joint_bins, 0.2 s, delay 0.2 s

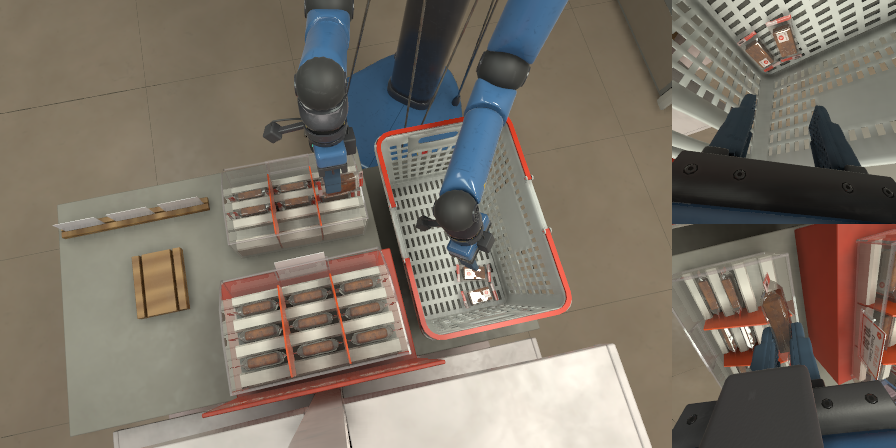R joints -27 29 99 4 -109 -101, 564 45 404, 25 21 -95, 73 60 32, 16. L joints 7 13 86 -27 -99 78, 496 368 218, -8 44 -89, -100 -1 8, 56. Torso joints 666. Base. Camera 828 198 1210, -23 -13 -96, -48 88 0

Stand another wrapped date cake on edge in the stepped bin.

128 128 128 128 128 128 43 135 132 120 140 129 149 152 128 128 128 128
